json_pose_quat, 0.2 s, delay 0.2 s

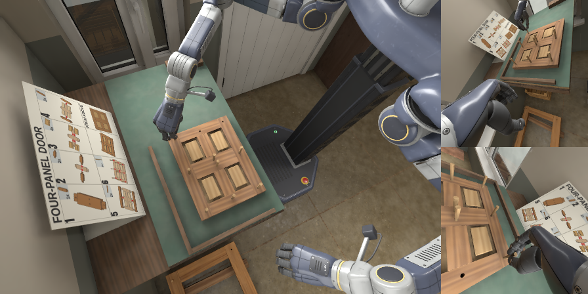R 598 -110 87, 3 -1 -100, 74 67 2, 1, tips 14 38 124, 24 51 125, 6 56 125, -10 41 61, -20 39 55. L 434 384 143, 0 0 -100, -71 70 0, 45, tips 14 -17 125, 21 -78 126, 4 -77 126, -13 -78 122, -28 -80 109. Base. Camera 657 256 825, -23 -32 -92, -90 42 8
{"right": {"position": [0.598, -0.110, 0.087], "rotation": [0.015, 0.404, 0.915, 0.002], "gripper": 0.001, "thumb": [0.014, 0.038, 0.124], "index": [0.024, 0.051, 0.125], "middle": [0.006, 0.056, 0.125], "ring": [-0.010, 0.041, 0.061], "little": [-0.020, 0.039, 0.055]}, "left": {"position": [0.434, 0.384, 0.143], "rotation": [0.001, -0.387, 0.922, 0.000], "gripper": 0.045, "thumb": [0.014, -0.017, 0.125], "index": [0.021, -0.078, 0.126], "middle": [0.004, -0.077, 0.126], "ring": [-0.013, -0.078, 0.122], "little": [-0.028, -0.080, 0.109]}, "base": [0.000, 0.000, 0.000]}

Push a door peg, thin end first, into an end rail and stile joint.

{"right": {"position": [0.598, -0.110, 0.086], "gripper": 0.007, "thumb": [0.014, 0.034, 0.124], "index": [0.024, 0.055, 0.125], "middle": [0.006, 0.060, 0.125]}, "left": {"ring": [-0.013, -0.079, 0.122], "little": [-0.028, -0.079, 0.109]}}
